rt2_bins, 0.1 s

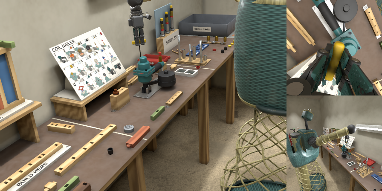R 746 -231 302, -1 1 -100, -51 86 1, 17. Base. Camera 13 1521 845, 35 -84 -42, -93 -35 -9

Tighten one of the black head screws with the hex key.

0 128 128 126 128 128 128 255 128 128 128
